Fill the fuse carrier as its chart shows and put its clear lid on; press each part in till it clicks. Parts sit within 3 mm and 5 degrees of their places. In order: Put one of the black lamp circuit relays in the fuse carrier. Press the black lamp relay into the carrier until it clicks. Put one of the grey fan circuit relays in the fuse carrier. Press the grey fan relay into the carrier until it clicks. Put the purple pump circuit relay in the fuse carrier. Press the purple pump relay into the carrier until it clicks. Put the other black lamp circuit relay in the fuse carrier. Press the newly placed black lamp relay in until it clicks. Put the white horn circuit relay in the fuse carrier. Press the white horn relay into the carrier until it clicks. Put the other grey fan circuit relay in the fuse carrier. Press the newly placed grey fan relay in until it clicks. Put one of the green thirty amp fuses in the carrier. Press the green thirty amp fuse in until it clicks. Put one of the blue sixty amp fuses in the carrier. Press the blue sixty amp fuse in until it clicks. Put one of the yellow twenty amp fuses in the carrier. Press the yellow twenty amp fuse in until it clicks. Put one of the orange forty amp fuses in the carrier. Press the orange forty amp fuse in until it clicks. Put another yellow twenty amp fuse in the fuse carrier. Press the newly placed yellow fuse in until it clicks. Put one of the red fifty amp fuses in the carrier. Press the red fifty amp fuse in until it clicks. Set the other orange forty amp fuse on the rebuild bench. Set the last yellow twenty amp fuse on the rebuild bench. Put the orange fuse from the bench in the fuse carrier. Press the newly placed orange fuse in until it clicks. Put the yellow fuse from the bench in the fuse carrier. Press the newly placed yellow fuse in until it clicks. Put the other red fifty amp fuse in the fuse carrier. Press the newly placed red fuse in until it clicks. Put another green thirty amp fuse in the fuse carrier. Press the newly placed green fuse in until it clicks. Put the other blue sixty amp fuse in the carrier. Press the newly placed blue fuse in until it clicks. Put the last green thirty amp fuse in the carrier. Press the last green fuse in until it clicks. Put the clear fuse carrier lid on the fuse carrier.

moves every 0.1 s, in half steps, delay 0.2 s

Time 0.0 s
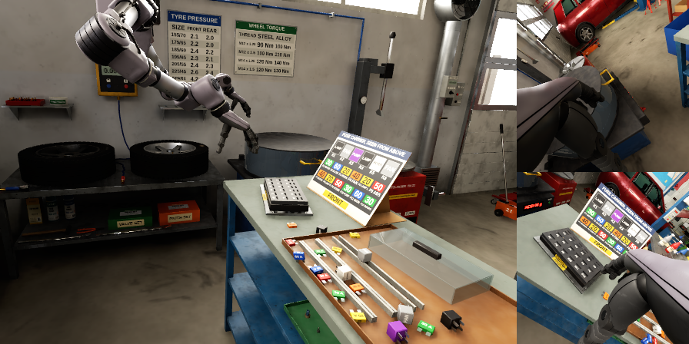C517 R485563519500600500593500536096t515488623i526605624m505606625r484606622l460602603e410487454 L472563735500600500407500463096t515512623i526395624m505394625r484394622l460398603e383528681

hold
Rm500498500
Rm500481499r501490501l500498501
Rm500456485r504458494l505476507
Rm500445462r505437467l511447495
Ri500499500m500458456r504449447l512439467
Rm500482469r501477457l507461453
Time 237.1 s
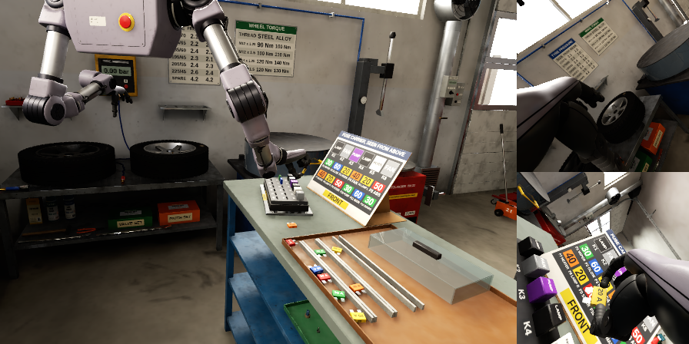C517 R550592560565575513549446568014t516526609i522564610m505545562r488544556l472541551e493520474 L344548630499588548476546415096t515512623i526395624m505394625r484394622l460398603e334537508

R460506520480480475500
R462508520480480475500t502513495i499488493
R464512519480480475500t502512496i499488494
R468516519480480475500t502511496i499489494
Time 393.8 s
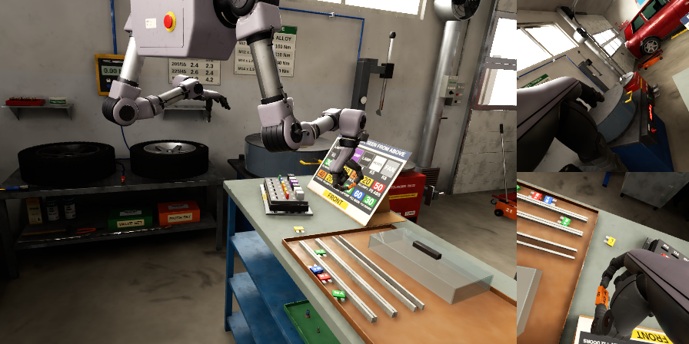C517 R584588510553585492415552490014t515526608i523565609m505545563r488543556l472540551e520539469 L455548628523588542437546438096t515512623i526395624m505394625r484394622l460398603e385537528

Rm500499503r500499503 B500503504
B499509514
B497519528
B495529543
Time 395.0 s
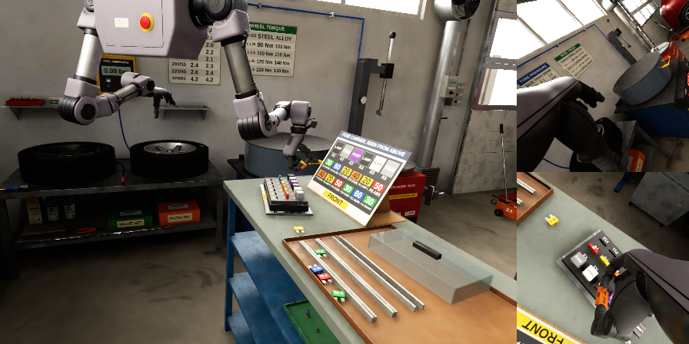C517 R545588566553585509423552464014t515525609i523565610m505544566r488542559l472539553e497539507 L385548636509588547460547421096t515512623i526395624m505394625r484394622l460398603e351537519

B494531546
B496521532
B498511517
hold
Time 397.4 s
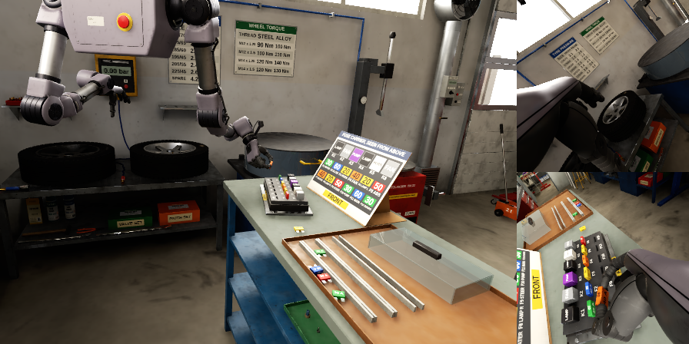C517 R518597591580560500473536411014t514526608i522564610m505545563r488543556l472540551e460539545 L341548629499588548477546414096t515512623i526395624m505394625r484394622l460398603e332537508

R503510495477480481500t502509497i499491496
R503510495480480485500t502508497m500500499
R504510497482482486500
R502518498489490492500
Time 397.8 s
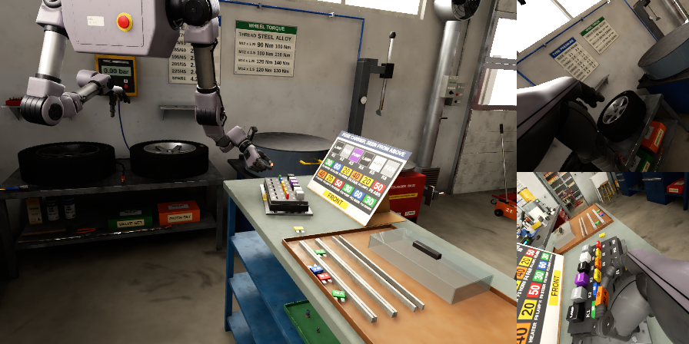C517 R519598591588548502490522403014t515526608i522564610m505546562r488543555l472540550e458537549 L341548629499588548477546414096t515512623i526395624m505394625r484394622l460398603e332537508

R502528500495496497500m500500501
R500530500t501509497
R500526500t501508497
R500516500
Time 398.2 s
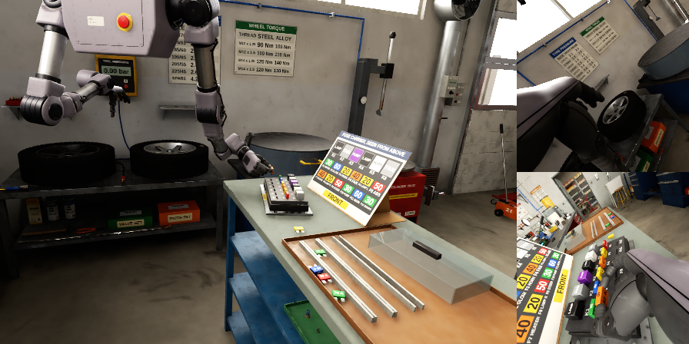C517 R520603591590544505498516401014t515526608i522564610m505545562r488543555l472540550e457536553 L342548629499588548477546414096t515512623i526395624m505394625r484394622l460398603e332537508

R500506500
hold
hold
R500508502
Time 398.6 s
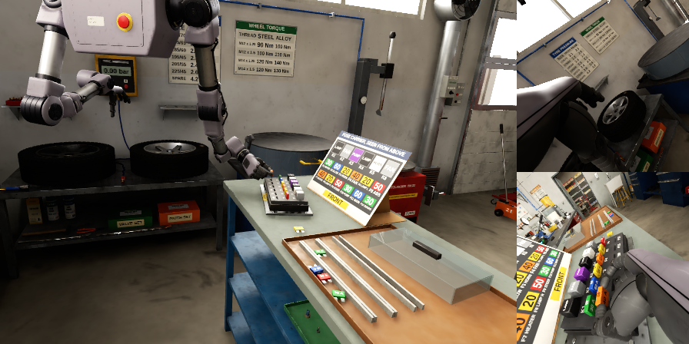C517 R520605591590544505498516401014t514526608i522564610m505545563r488543555l472540550e458534556 L342548629499588548477546414096t515512623i526395624m505394625r484394622l460398603e332537508

R500514502
R502514500
R500512498
R500512498
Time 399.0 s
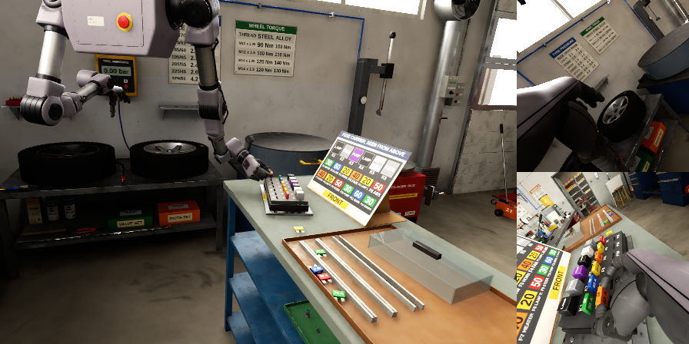C517 R520607591590544505498516401014t514526608i522564610m505545563r488543555l472540550e458533558 L342548629499588548477546415096t515512623i526395624m505394625r484394622l460398603e332537508

R498514500
R498516498t502510497i499489495
R498514498t501512496i499487493
R500504500t502514495i499485492
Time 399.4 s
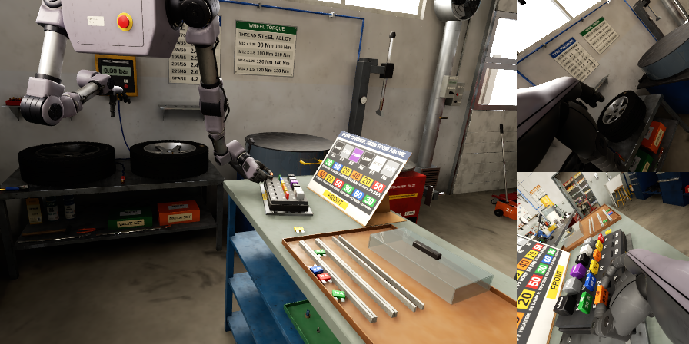C517 R520609591590544505498516401014t515526608i523565610m505545563r488543555l472540550e459531563 L342548629499588548477546414096t515512623i526395624m505394625r484394622l460398603e332537508

R502496502t502516494i499484491
Rt503518493i499482490
Rt503517494i499483491
Rt503512496i499487494m500500499
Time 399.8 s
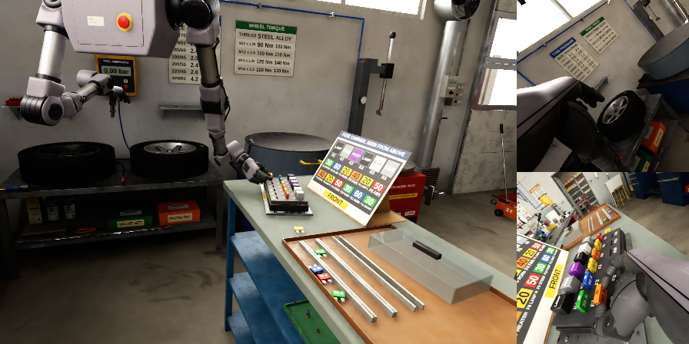C517 R520610591590544505498516401014t514527608i522565609m505545563r488543555l472540550e459529565 L341548629499588548477546414096t515512623i526395624m505394625r484394622l460398603e332537508

Rt502507498i499491496
Rt502506498i500493497
Rt501502499i500497499m500500501
Rt499500500i500500499m500500501
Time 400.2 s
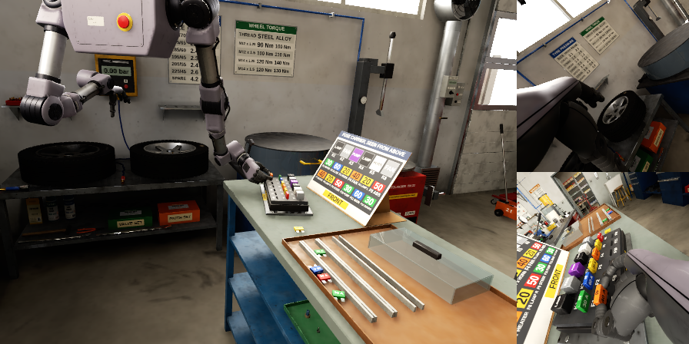C517 R520610591590544505498516401014t514526608i522565610m505545562r488543555l472540550e459530565 L341548629499588548477546414096t515512623i526395624m505394625r484394622l460398603e332537508

Rt500499500i500501500
hold
Rt500498500i500501500
Rt500496500i500502500
Rt501493500i501507499m500499503r500499503l500499503
Rt501496500i501506500m500498507r500497506l501498505
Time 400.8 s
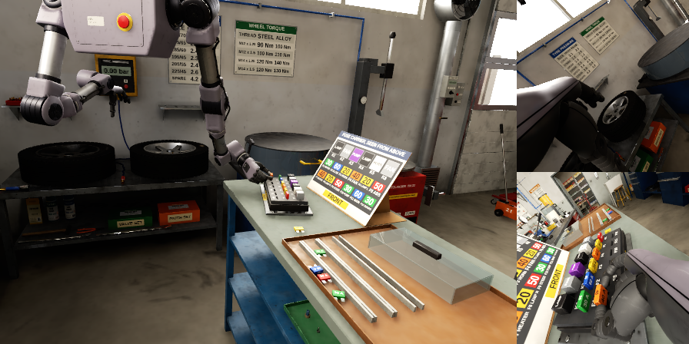C517 R520610591590544505498516401017t514525608i523567610m505545563r488543555l472540550e459530565 L342548629499588548477546414096t515512623i526395624m505394625r484394622l460398603e332537508

Ri500504500m500498507r500497507l501498506
R500498500m500499507r500498506l500499505
R500486500i500499500m500500505r500500505l500499504
R500474500
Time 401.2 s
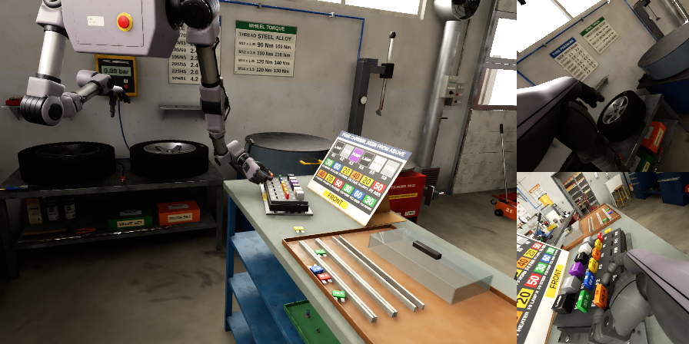C517 R520610591590544505498516401024t515519608i523573610m505543569r489540561l473538555e459530565 L342548629499588548477546414096t515512623i526395624m505394625r484394622l460398603e332537508

R500470498
R500474502500500498500r500500501l500500501
R501484520
R503494536
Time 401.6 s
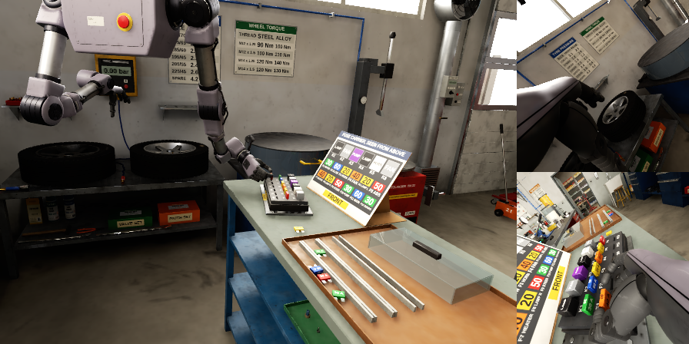C517 R520606591589544505498516401023t515520608i523572610m505543574r489540565l473537559e458534557 L341548629499588548477546414096t515512623i526395624m505394625r484394622l460398603e332537508

R504500540
R504502526
R499508510
R498510502e507466546
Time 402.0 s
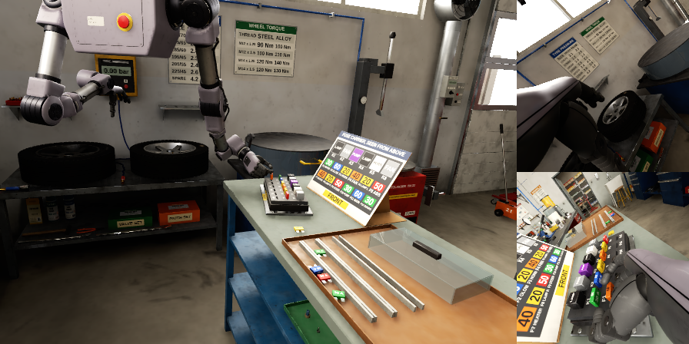C517 R521604596590543505498516401023t515520608i523572610m505543574r489540566l473537559e459530564 L342548629499588548477546415096t515512623i526395624m505394625r484394622l460398603e332537508

R498506500e504480526
Re501494508
hold
hold
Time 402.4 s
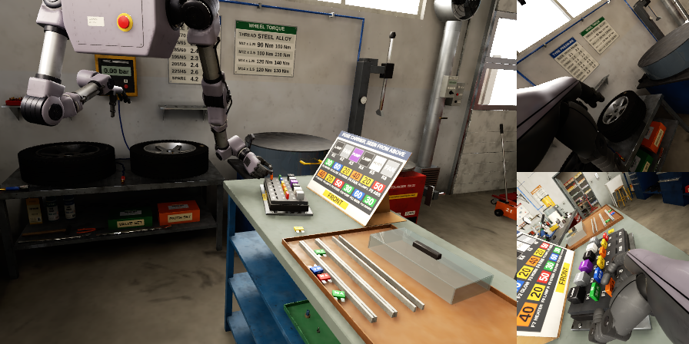C517 R520605598590543505498516401023t515520608i523572610m505543574r489540566l473537559e460524573 L342548629499588548477546414096t515512623i526395624m505394625r484394622l460398603e332538508

hold
hold
R502500500
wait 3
R500496500t501501500e496520474
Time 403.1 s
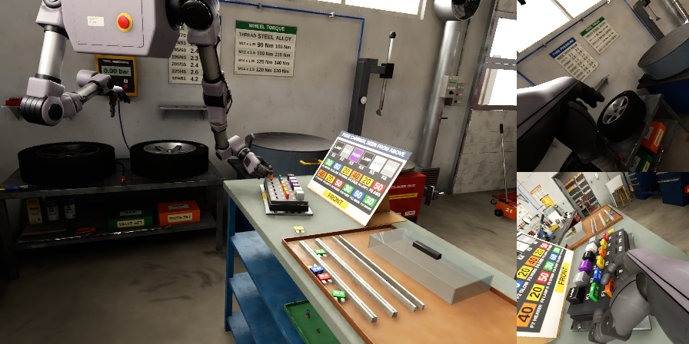C517 R521605597590544505498516401023t515520608i523572610m505543574r489540566l473537559e460524573 L342548629499588548477546414096t515512623i526395624m505394625r484394622l460398603e332538508

R500488502i500499500e493536451
R500470500e489550425
R500456500500498502500t500501500e489546423
R502464498499498506500e491532439
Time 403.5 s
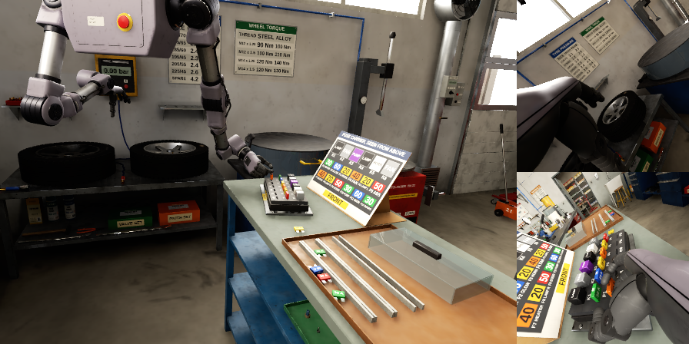C517 R521604598590544505498516401022t516520608i523572610m505543574r489540566l473537559e460527569 L341548629499588548477546414096t515512623i526395624m505394625r484394622l460398603e332537508

R502482498500494512500
R500492500501492518500
R498494498501490520500
R498496498501488520500
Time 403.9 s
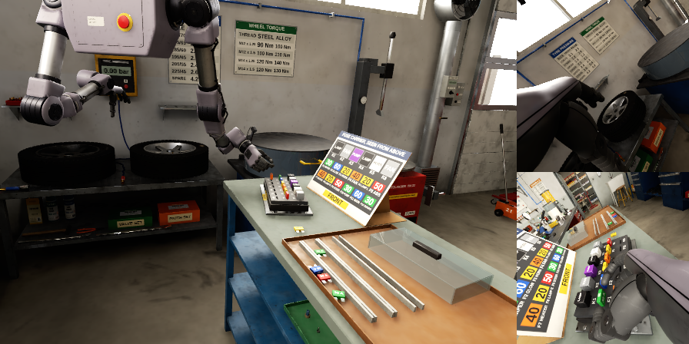C517 R521598598586550508499516401022t516521608i523571609m505543574r489540566l473537559e458535556 L342548629499588548477546414096t515512623i526395624m505394625r484394622l460398603e332537508

R498498498501488518500
R498500498500490512500
hold
R500500500
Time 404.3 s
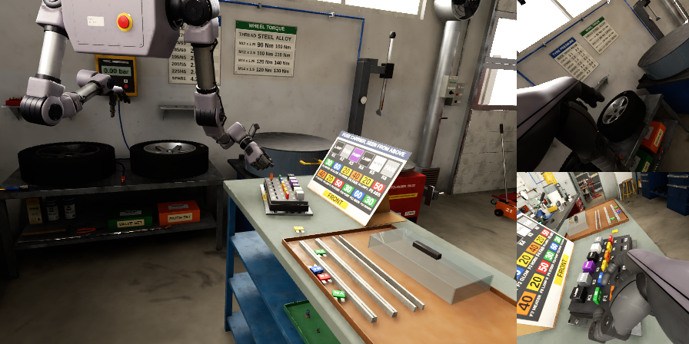C517 R520598597578561514505517402021t516521608i523571609m505543574r489540566l473537559e457538548 L342548629499588548477546414096t515512623i526395624m505394625r484394622l460398603e332537508

hold
R500504500
R500524500
R500542500
R500538500
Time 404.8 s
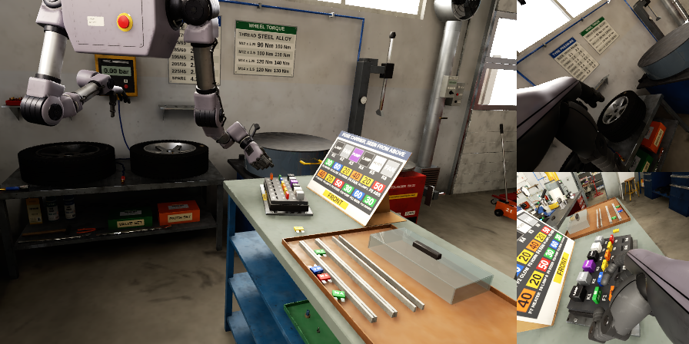C517 R520598597577562515506517402021t516521608i523571609m505543574r489540566l473537559e457539546 L342548629499588548477546414096t515512623i526395624m505394625r484394622l460398603e332537508

R500524500
R498518498500500502500
R497518496
R497516496
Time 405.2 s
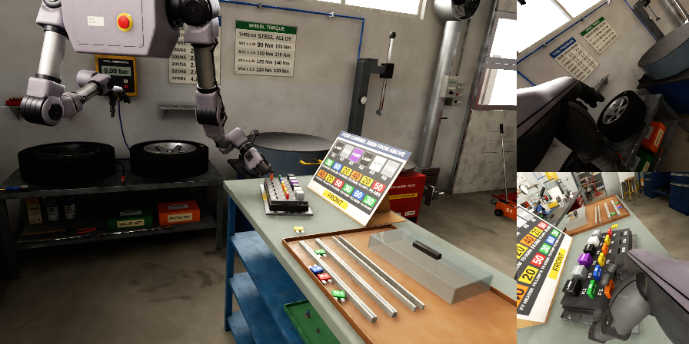C517 R520605597577562515506517402021t516521608i523571609m505543574r489540566l473537559e458537550 L342548629499588548477546414096t515512623i526395624m505394625r484394622l460398603e332537508

R495518497i500501501
R493520495
R491522493i500502502
R494516499
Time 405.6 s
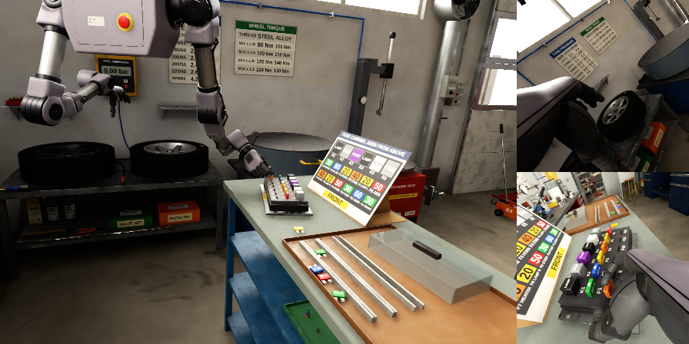C517 R520607597577562514506516401021t516521608i523570608m505543574r489540566l473537559e458536551 L342548629499588548477546415096t515512623i526395624m505394625r484394622l460398603e332537508

R492514501i500503503
Ri500504503
R493514497i500503503
Ri500503503
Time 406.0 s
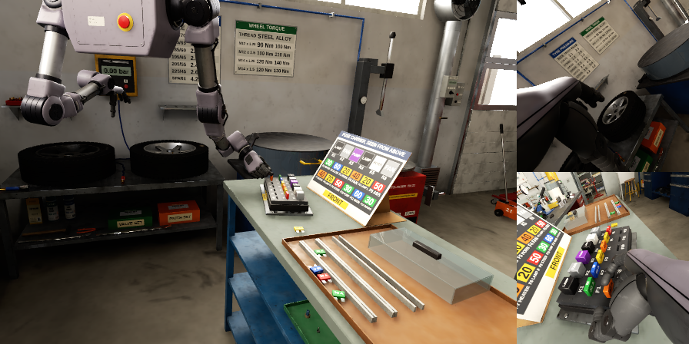C517 R520608597577562514506515401021t516521608i523570608m505543574r489540566l473537559e458536553 L342548629499588548477546415096t515512623i526395624m505394625r484394622l460398603e332537508

Ri500503504
hold
hold
R498494498t500499500i500504503
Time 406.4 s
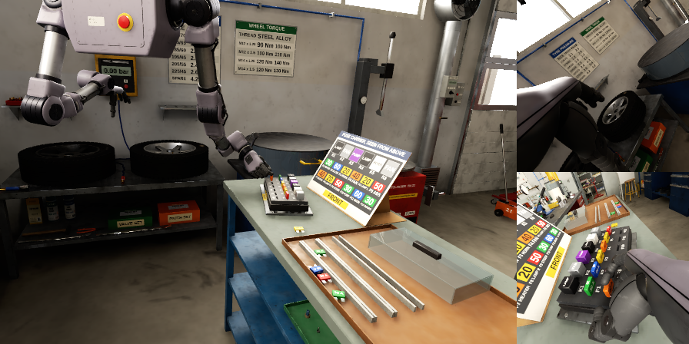C517 R520608597577562514506515401021t516521608i523571609m505543574r489540566l473537559e458536553 L342548629499588548477546414096t515512623i526395624m505394625r484394622l460398603e332537508

R500470500
R502450500i500504502
R508444499502504500500i500499499
R524454482500514498500i500497498
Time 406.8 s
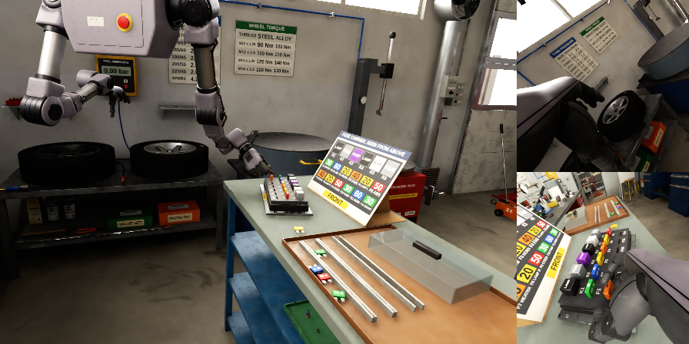C517 R519604597576563515506516401024t516521608i523575612m505543574r489540566l473537559e458537550 L341548629499588548477546414096t515512623i526395624m505394625r484394622l460398603e332538508

R545466461498524498500
R568474442498534498500
R581480430498542500500
R591488418499546504500
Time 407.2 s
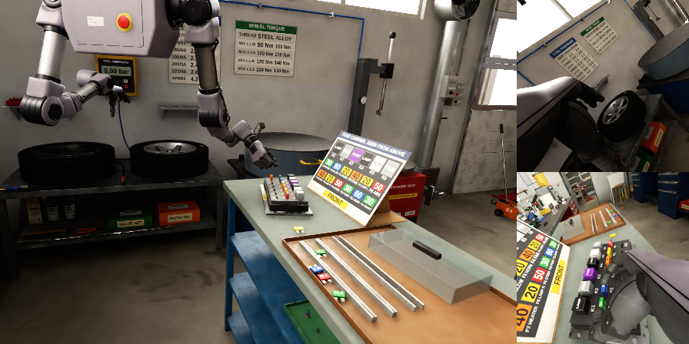C517 R525595592578562506495516401023t515520608i523572610m505543574r489540566l473537559e461538546 L341548629499588548477546415096t515512623i526395624m505394625r484394622l460398603e332538508

R594494412501548508500
R591502404502548512500
R584508399504548514500
R575512392507550517500
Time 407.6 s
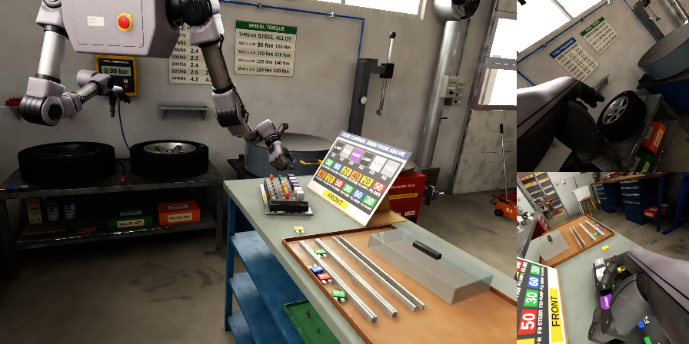C517 R544593574574565481463515408023t516520608i523572610m505543574r489540566l473537559e477536544 L342548629499588548477546415096t515512623i526395624m505394625r484394622l460398603e332537508

R562514386507550521500
R549514378508552525500
R536514372508552527500
R518514374508552527500
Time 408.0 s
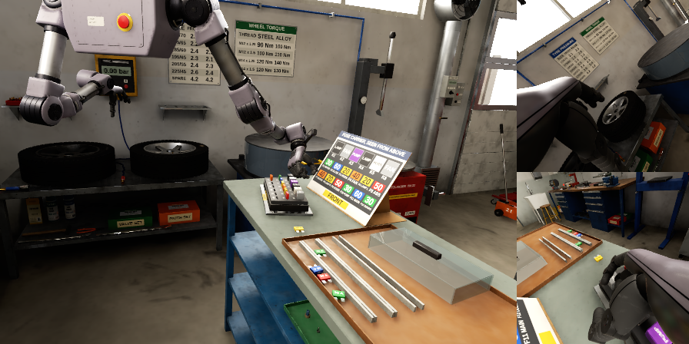C517 R557596551555574461432512427023t516520608i523572610m505543574r489540566l473537559e496530538 L342548629499588548477546415096t515512623i526395624m505394625r484394622l460398603e332537508

R501520379512552527500
R481532384516556524500
R466546392519556517500
R451562412517556508500
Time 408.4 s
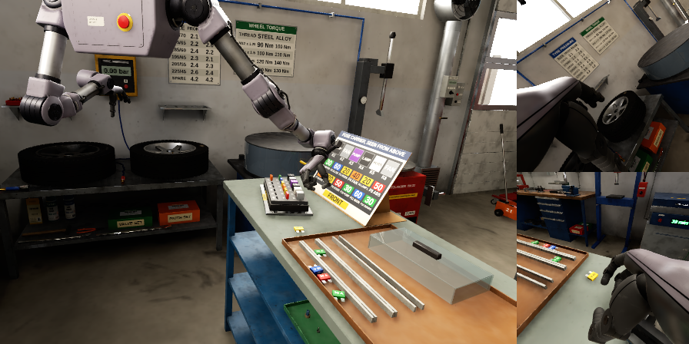C517 R559600525524584452409501458023t516520608i523572610m505543574r489540566l473537559e510522527 L342548629499588548477546415096t515512623i526395624m505394625r484394622l460398603e332537508

R441574430516554498500
R441574458509546491500
R450566475503536490500
R471540494501520492500
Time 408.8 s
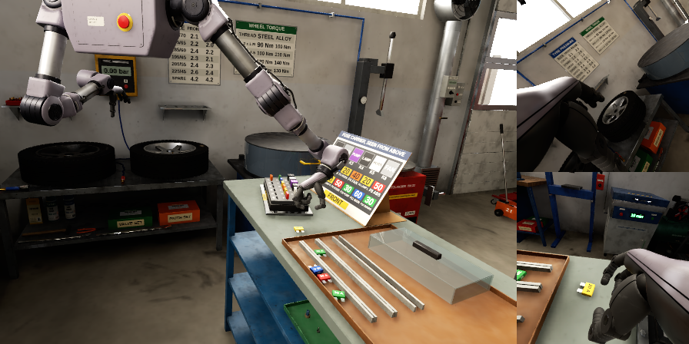C517 R549613508503590456400501495023t516520608i523572610m505543574r489540566l473537559e513520518 L342548629499588548477546415096t515512623i526395624m505394625r484394622l460398603e332537508

hold
hold
hold
hold
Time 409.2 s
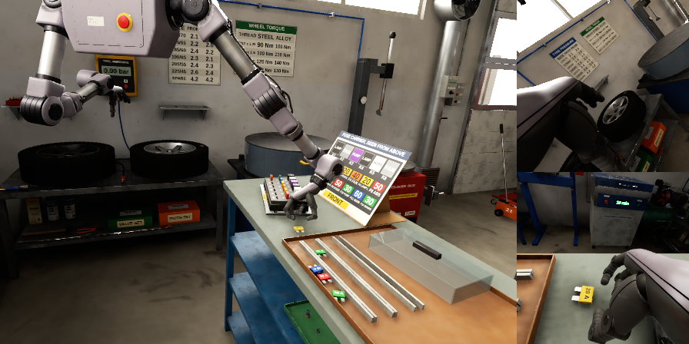C517 R543620506502590456400506507023t516520608i523572610m505543574r489540566l473537559e511522517 L342548629499588548477546414096t515512623i526395624m505394625r484394622l460398603e332537508

hold
R494510489500490500500
R487520480500482500500
R482526474500484500500
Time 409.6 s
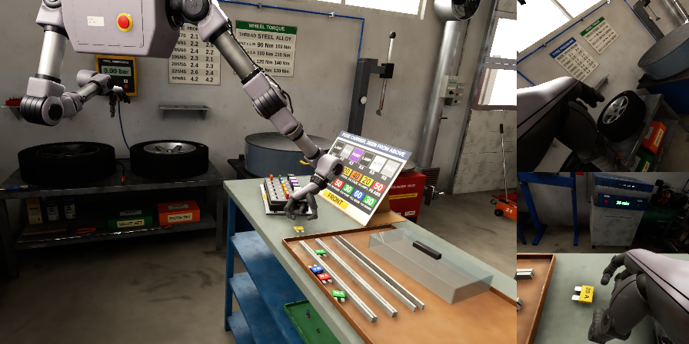C517 R543620506502590456400506507023t516520608i523572610m505543574r489540566l473537559e511522517 L342548629499588548477546414096t515512623i526395624m505394625r484394622l460398603e332537508

R487522478
R493518483e494504555
R494510489e498500581
R492504499e501500563
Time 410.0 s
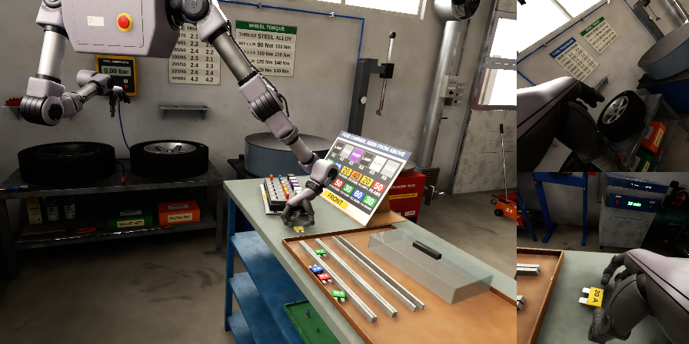C517 R541625501506590457400506498023t516520608i523572610m505543574r489540566l473537559e508524515 L342548629499588548477546414096t515512623i526395624m505394625r484394622l460398603e332537508

Re499502522
R500500498e501504504
R502500502500500500500e500502502
hold
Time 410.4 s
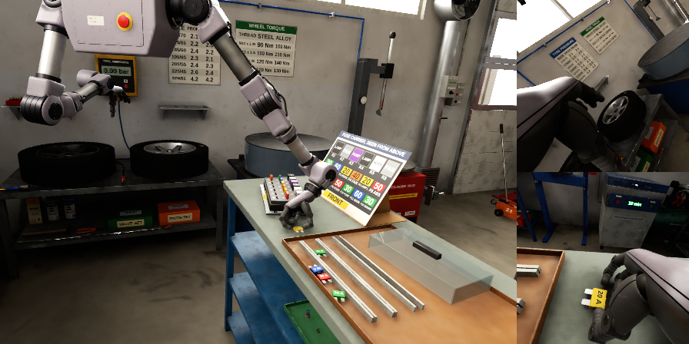C517 R540626500506590457400506498023t516520608i523572610m505543574r489540566l473537559e507524526 L342548629499588548477546414096t515512623i526395624m505394625r484394622l460398603e332537508

hold
Rt500501500i500498499
Rt500505500i500495499
Ri500495500
Ri500495500
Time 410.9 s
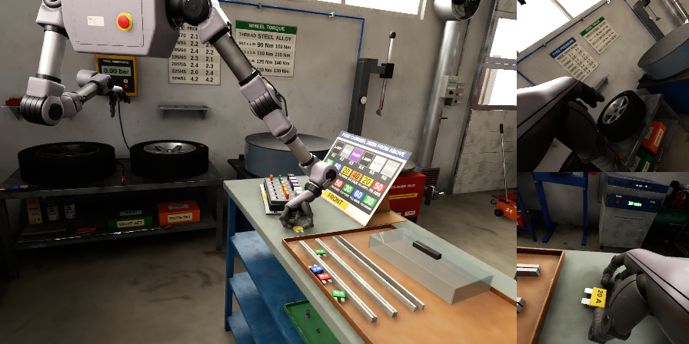C517 R540626500506590457400506498022t516521608i523571610m505543574r489540566l473537559e508524526 L342548629499588548477546414096t515512623i526395624m505394625r484394622l460398603e332537508

Rt500502500i500495500
Ri500498500
Rt500499499i500499499
Rt500502499i500497498m500500498r500500498l500501498
Rt501504498i500494497m500500497r500500497l500500497
